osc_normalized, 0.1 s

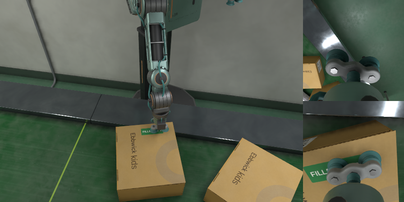R 570 -473 77, -1 0 -100, 47 88 0, 40. L 458 -29 470, 0 0 -100, 0 100 0, 40. Camera 1084 -878 937, -56 40 -72, 57 82 1

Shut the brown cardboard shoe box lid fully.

[0.000, -0.001, -0.011, 0.000, 0.000, 0.000, -1.00, 0.000, 0.000, 0.000, 0.000, 0.000, 0.000, -1.00]
